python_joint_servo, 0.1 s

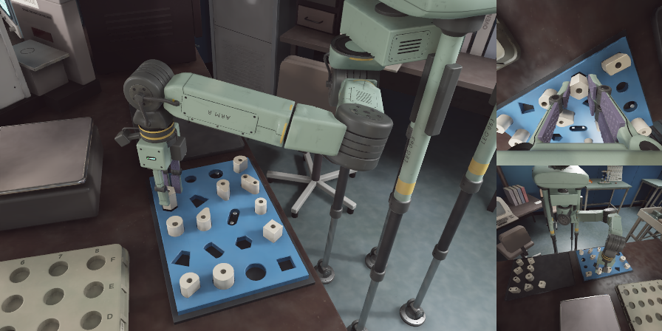R joints -66 103 79 95 75 99 -2, 718 145 66, 0 -1 -100, -50 -87 1, 29. Torso joints 603. Base. Camera 753 801 659, -23 -73 -64, -95 31 0
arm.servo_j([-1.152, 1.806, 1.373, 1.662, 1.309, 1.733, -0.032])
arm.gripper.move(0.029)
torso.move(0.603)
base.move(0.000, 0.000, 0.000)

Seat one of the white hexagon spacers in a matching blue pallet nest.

arm.servo_j([-1.153, 1.801, 1.378, 1.667, 1.314, 1.727, -0.034])
arm.gripper.move(0.019)
